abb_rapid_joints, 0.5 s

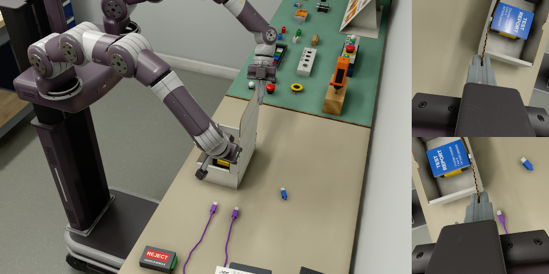R joints 10 61 11 62 -135 -55 58, 601 -155 183, 12 56 -82, 99 -14 4, 2. L joints 9 61 8 65 -134 -54 57, 600 144 183, 12 -57 -82, -99 -14 -4, 2. Torso joints 861. Base. Camera 855 -1011 1059, -27 70 -66, 93 36 0
T_ROB_R: MoveAbsJ [10.3,60.8,11.0,61.7,-135.2,-55.0,57.9], vmax, fine, tool0;
T_ROB_R: g_MoveTo 1.8;
T_ROB_L: MoveAbsJ [9.0,61.4,8.5,64.6,-134.3,-53.7,57.4], vmax, fine, tool0;
T_ROB_L: g_MoveTo 1.8;
Set_torso [861.3];
Set_base [0.0,0.0,0.0];

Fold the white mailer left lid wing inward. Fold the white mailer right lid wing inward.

T_ROB_R: MoveAbsJ [9.3,42.2,27.7,80.7,-102.0,-34.8,40.1], vmax, fine, tool0;
T_ROB_R: g_MoveTo 0.0;
T_ROB_L: MoveAbsJ [7.6,43.4,24.5,83.8,-100.2,-33.4,39.1], vmax, fine, tool0;
T_ROB_L: g_MoveTo 0.0;
Set_base [0.2,-0.1,0.0];
